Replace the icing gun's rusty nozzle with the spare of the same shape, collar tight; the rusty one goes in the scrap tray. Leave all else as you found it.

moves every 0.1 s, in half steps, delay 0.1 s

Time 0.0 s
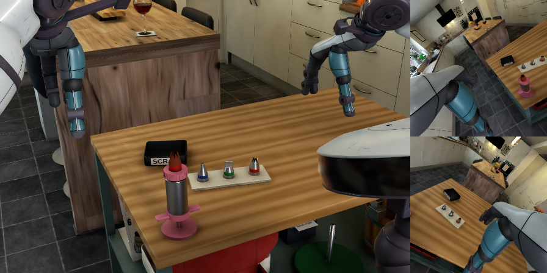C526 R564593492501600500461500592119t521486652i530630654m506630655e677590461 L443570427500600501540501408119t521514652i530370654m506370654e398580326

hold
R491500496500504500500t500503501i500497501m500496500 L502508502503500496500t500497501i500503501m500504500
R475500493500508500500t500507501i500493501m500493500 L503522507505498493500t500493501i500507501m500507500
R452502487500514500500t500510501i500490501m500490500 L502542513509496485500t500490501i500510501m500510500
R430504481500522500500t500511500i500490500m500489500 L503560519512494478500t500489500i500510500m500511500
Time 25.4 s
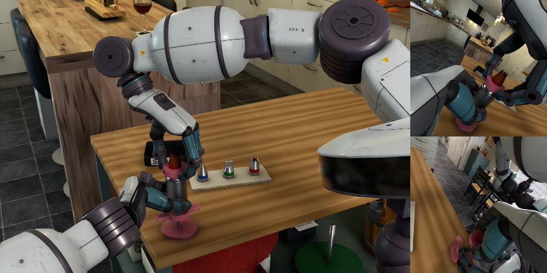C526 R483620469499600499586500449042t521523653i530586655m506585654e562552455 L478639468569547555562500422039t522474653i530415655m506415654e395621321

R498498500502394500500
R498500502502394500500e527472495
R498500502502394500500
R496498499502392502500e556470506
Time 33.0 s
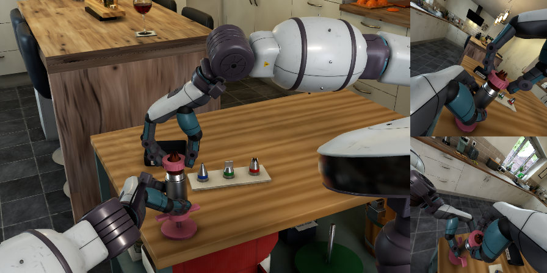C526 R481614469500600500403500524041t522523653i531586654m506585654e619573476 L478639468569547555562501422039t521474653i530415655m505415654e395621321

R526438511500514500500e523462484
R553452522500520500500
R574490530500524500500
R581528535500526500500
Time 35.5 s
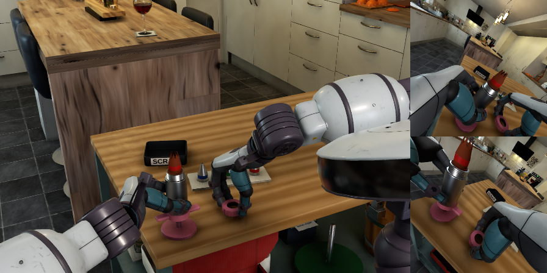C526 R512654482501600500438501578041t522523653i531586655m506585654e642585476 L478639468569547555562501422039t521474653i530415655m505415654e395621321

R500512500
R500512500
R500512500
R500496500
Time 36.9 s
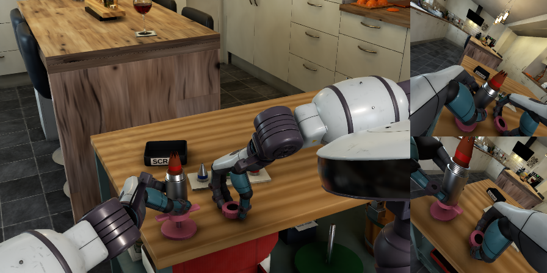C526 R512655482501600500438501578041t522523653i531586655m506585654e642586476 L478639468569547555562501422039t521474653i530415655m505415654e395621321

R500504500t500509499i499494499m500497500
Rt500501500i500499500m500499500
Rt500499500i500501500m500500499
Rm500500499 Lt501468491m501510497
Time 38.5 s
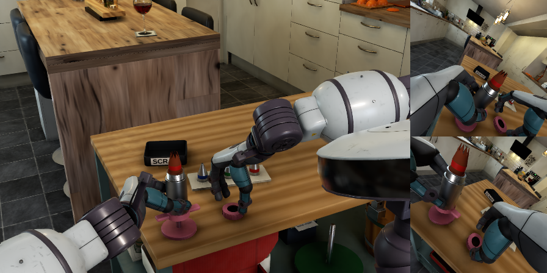C526 R512650482501600500441501581054t521520653i530595655m506596654e641583475 L478639468569547555562500422039t521474653i530415655m506415654e395621321

R468410484500524500500i500494500m500496500e450436493
R459408480500524500500t500504500i500494500m500496500e437432490
R453412479500526500500t500503500m500496500
R447414476500526498500t500503500m500496500
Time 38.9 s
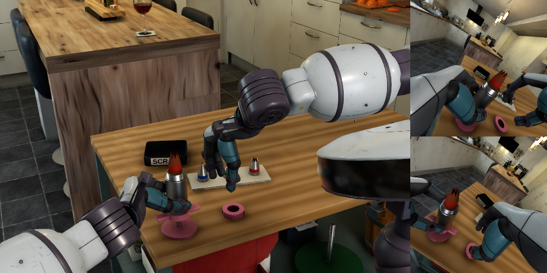C526 R506632479500600500455500589044t522525653i529589655m506591654e632572474 L478639468569547555562500422039t521474653i530415655m506415654e395621321

R444418475500526498500t500504500e411470498
R440420473500524500500t500502500i500498499m499500500e409474496
R442430473500524500500t499500500i501500500m499500500e411466488
R444434473500522498500t499500500
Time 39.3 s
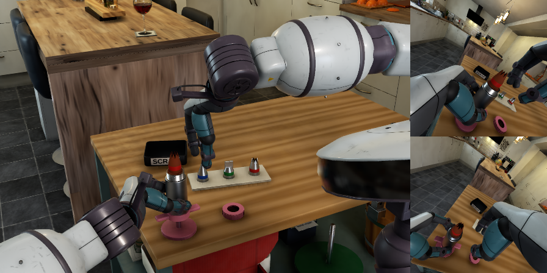C526 R495615474500600499472501596037t522529653i529586655m506587654e615564473 L478639468569547555562500422039t521474653i530415655m506415654e395621321

R451452477500518498500t500505499i500497500m500499500
R462470483500512500500t500501500i500501500
R477486492i500501500
R492496497500502500500i500502500
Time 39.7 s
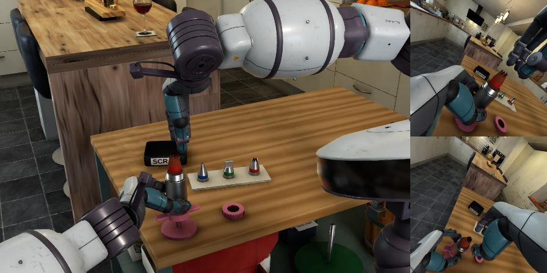C526 R485604469501600499485501599034t521531653i530584655m505586654e601556469 L478639468569547555562500422039t521474653i530415655m506415654e395621321

hold
hold
hold
hold
R496512501
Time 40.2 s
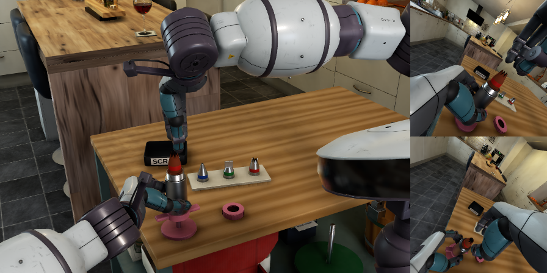C526 R484603469501600499486501599036t521530653i530586655m505586654e599556468 L478639468569547555562500422039t521474653i530415655m506415654e395621321

R494526501
R492542499
R492548499t500502500i500498500m500499500
R494544499t500505500i500495500m500496500
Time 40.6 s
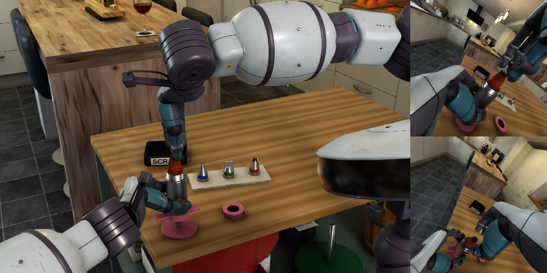C526 R482609469501600499486501599036t521530653i530586655m505586654e598558469 L478639468569547555562500422039t521474653i530415655m506415654e395621321

R498538500
R500528500t500504500i500495500m500496500
R500522500t500504500i500495500m500496500
R500512500i500495500m500496500
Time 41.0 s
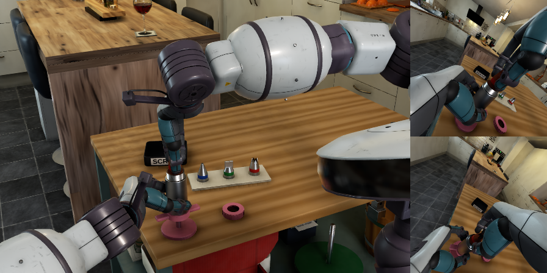C526 R482617469501600499486501599026t521535653i530580655m506582654e597561471 L478639468569547555562500422039t521474653i530415655m506415654e395621321

Rt500501500i500498500m500496500
Rt500498500i500501500m500496500
Rm500496501
Rt500499500m500496500
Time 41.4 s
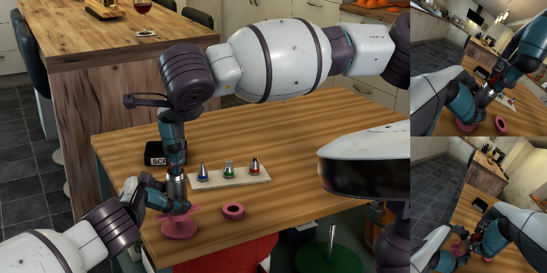C526 R482618469501600499486501599022t521535653i530579655m506577654e597562471 L478639468569547555562500422039t521474653i530415655m506415654e395621321

Rm500495500
Rm500494500
Rm500498500
Rt500505499i500497499
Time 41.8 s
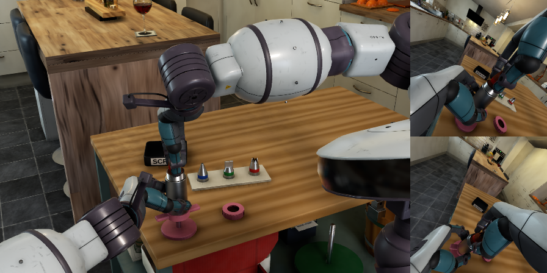C526 R482618469501600499486501599021t521534653i530579655m505572655e597562471 L478639468569547555562500422039t521474653i530415655m506415654e395621321

Rt501508498i500495498m501500498
Ri500495499
Rt501507499m500498499
Rt500508499i499494499m500496499
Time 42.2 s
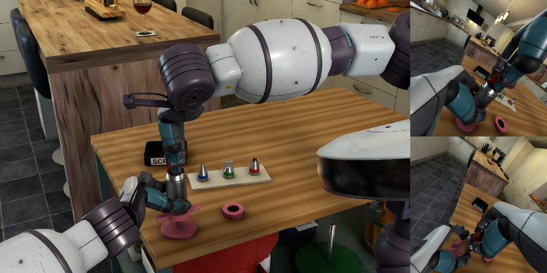C526 R482618469501600499486501599019t522536653i530578654m506573654e597562471 L478639468569547555562500422039t521474653i530415655m506415654e395621321

hold
Rt501509498i499493498m500496499
R500498500t501510498i500493498
R500486500
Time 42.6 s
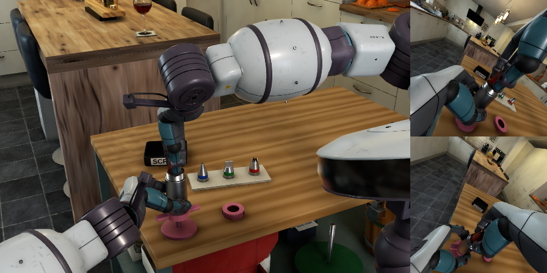C526 R482618469501600499486501599018t521536653i530578655m506572654e597562471 L478639468569547555562500422039t521474653i530415655m506415654e395621321

R500470502500502500500e500478490
R497452514500508500500
R495442530500512500500
R490444555500516500500
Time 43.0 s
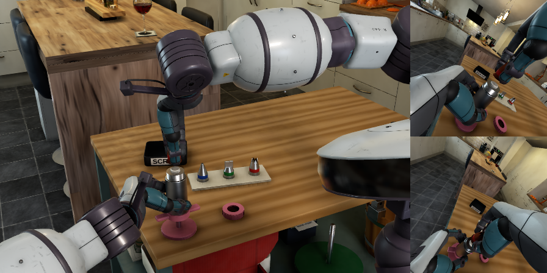C526 R482610471501600499489501599017t521537653i530578655m505572654e597559470 L478639468569547555562500422039t521474653i530415655m506415654e395621321

R486452579500518500500
R482464596500520500500
R481478602502520500500t501511497i500492498
R481490604502522500500t501513496i500491497
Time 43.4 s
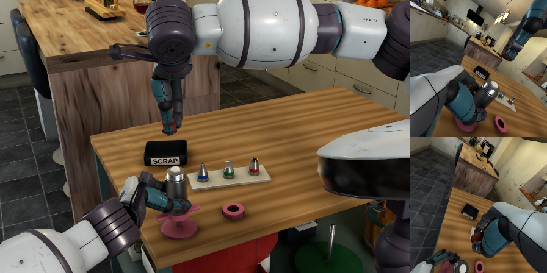C526 R479601487501600498502501600017t521537653i530578655m505572654e593556468 L478639468569547555562500422039t521474653i530415655m506414654e395621322

R481500604502522500500t502514496i499490497m501496498
R481508604502520500500
R481516604502520500500
R481526604502520500500
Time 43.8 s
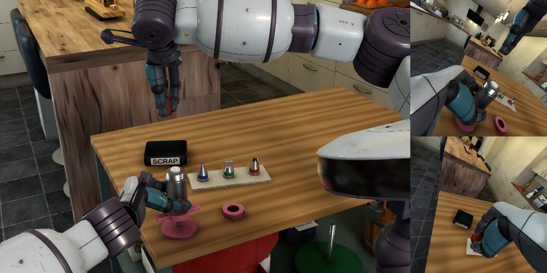C526 R475601508501600498517502599017t521537653i530578655m506571654e584559467 L478639468569547555562500422039t521474653i530415655m506414654e395621322

R481534602504520501500
R482542598504520501500
R483550592502522498500
R484560589502522498500
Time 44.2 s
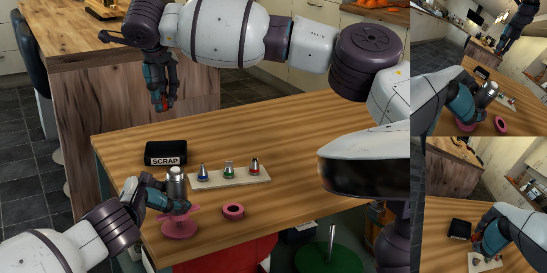C526 R471607529500600498531502595017t521537653i530578655m506571654e572566466 L478639468569547555562500422039t521474653i530415655m506414654e395621322

R483570582504520501500
R484580574504520501500
R486586565504520501500e426576484
R489594549502520500500e430578481
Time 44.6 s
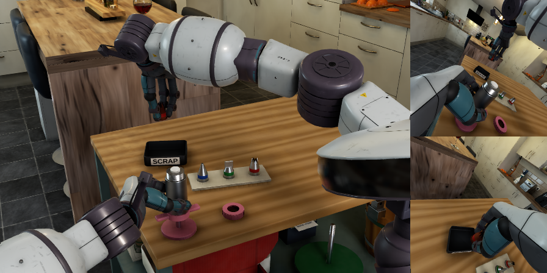C526 R468621545500600498545502589017t521537653i530578655m506571654e556577464 L478639468569547555562500422039t521474653i530415655m506414654e395621321

R493598537502520498500e437578476 Lt503468491i499521494m501511497
R496588524502516498500e449564480
R496570513504514499500e465546481
R497552506504510501500
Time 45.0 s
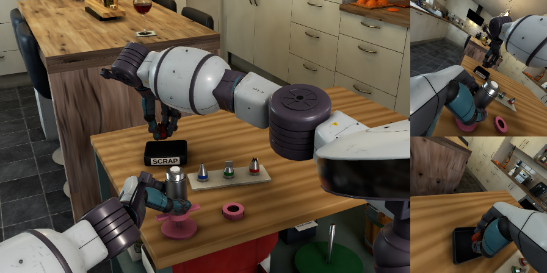C526 R467639552500600498556501583017t521537653i530578655m506571654e542592459 L478639468569547555562500422039t521474653i530415655m506414654e395621321

R498536502502506500500t501509498i500493498m500498499
R500520500
hold
hold
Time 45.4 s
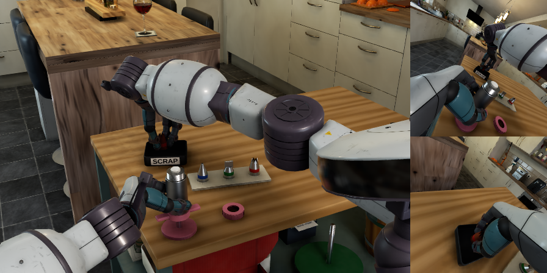C526 R466646553500600499559501580017t521537653i530578655m506572654e539597458 L478639468569547555562500422039t521474653i530415655m506414654e395621321

hold
R500500500
R502504500
R504508499
R504512499
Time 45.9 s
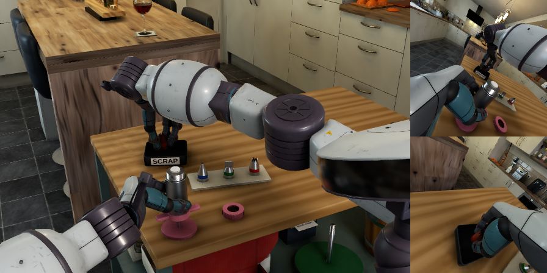C526 R467646553500600500559500581017t521537653i530578655m506572654e540597458 L478639468569547555562501422039t521474653i530415655m506414654e395621321

R502512498
R502512498
R502512498
R500512498
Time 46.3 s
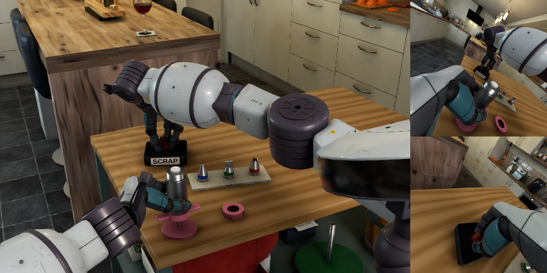C526 R467648553500600500559500580017t521537653i530578655m506572654e543597460 L478639468569547555562501422039t521474653i530415655m506414654e395621321

R500512500
R498512500
R500514500e499516504
R500514500
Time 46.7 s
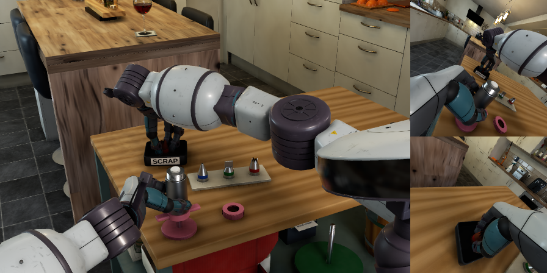C526 R468651553500600500559500580017t521537653i530578655m506572654e543598461 L478639468569547555562501422039t521474653i530415655m506414654e395621321

R500514500
R500510500
R500512500
R500512500
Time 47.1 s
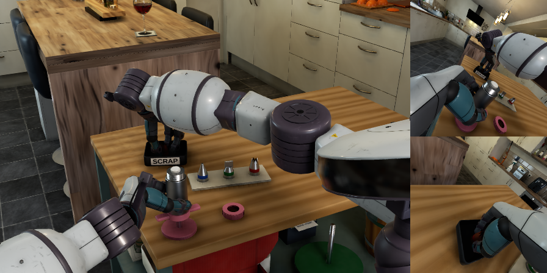C526 R467653552500600500559500581017t521537653i530578655m506572654e544601461 L478639468569547555562501422039t521474653i530415655m506414654e395621321

R500500500t502511497i499492498m500498500
Rt502512497i499491498
hold
hold
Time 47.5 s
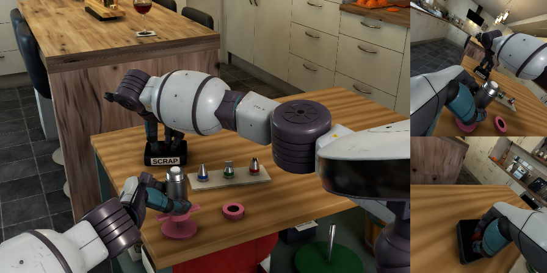C526 R467654552500600500559500581017t521537653i530578655m506572655e544601461 L478639468569547555562501422039t521474653i530415655m506414654e395621321

hold
hold
Rt501509498i500493498m500498499
Rt500503499i500498499m500499499
Rt500499500i500501500m500501500
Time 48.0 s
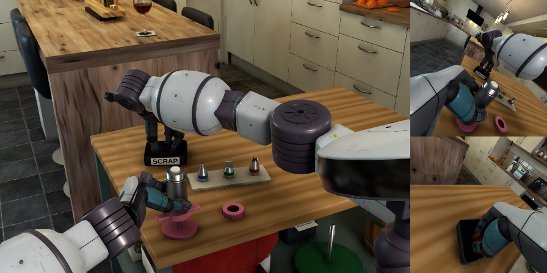C526 R467653552500600500559500581017t521537653i530578655m506571655e544601461 L478639468569547555562501422039t521474653i530415655m506414654e395621321

hold
Ri500501500m500502500
Rt500499500i500501500
Rt500497500i500503500m500504500
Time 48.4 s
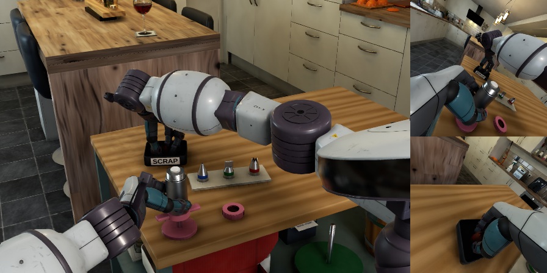C526 R468654552500600500559500581020t521535653i530580655m505573655e544601461 L478639468569547555562501422039t521474653i530415655m506414654e395621321

Rt500493500i500506500m500508500
Rt500495500i500504500m500510500
Rt500498500
R498498500t500501500i500499500m500503500
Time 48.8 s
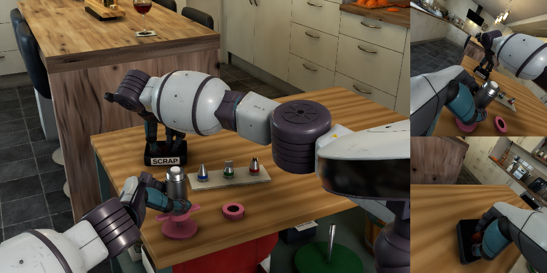C526 R467654552500600500559500581033t521530653i530584655m505582654e544601461 L478639468569547555562501422039t521474653i530415655m506414654e395621321

R498486500t500499500i500502500m500503500
R500468500t500499500
R502446500500496500500
R505434497500490500500
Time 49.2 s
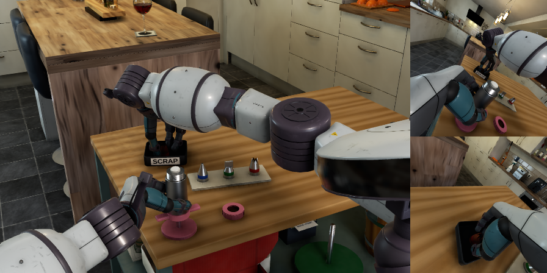C526 R467650552500600499559500581036t521529653i530586655m505586654e543600461 L478639468569547555562501422039t521474653i530415655m506414654e395621321

R522446492500484500500
R543468486500482500500
R558484482500482500500
R567486476498478502500
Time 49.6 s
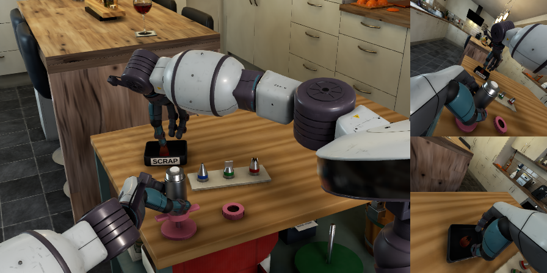C526 R473640550501600500550499587036t521529653i530586655m505586654e556592467 L478639468569547555562501422039t521474653i530415655m506414654e395621321

R581486468498472502500
R597488461498468500500
R605490458498466500500
R605494458498466502500
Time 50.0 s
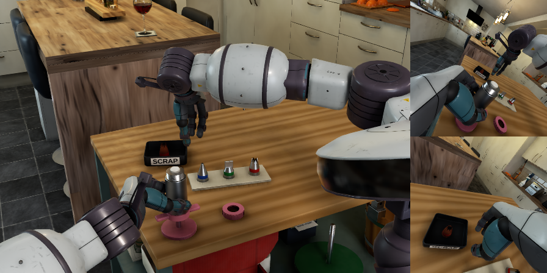C526 R490638543501600501532499595036t521529653i530586655m505586655e585587477 L478639468569547555562501422039t521474653i530415655m506414654e395621321

R605496460498466502500
R603498460498466500500
R603500460498466500500
R601502461496468499500
